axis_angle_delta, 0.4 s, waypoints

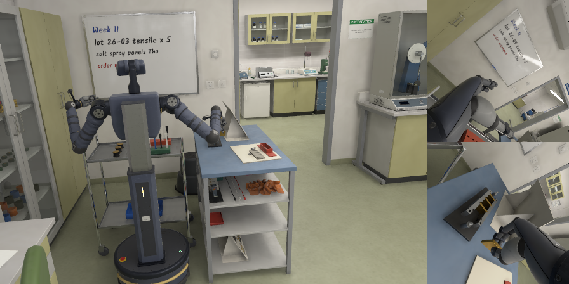R 341 -596 983, -3 -35 -94, 100 -8 0, 4, tips 15 35 124, 24 54 125, 6 54 125, -10 43 56, -22 42 51. L 508 326 1280, 36 -93 8, -93 -35 4, 96, tips 15 12 123, 21 -106 124, 4 -106 125, -13 -107 122, -28 -104 102. Base. Camera -1978 -177 1661, 94 -14 -31, -16 -99 -4

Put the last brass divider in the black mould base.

right position: 8.2 5.1 -2.7; rotation: 0.14 -0.02 -0.99 1.7; gripper: 0.0; thumb: 0.1 1.0 -0.3; index: -0.2 -0.6 -0.2; middle: -0.1 -0.5 -0.2; ring: 0.0 0.0 0.0; little: 0.0 0.0 0.0
left position: 0.0 0.0 0.0
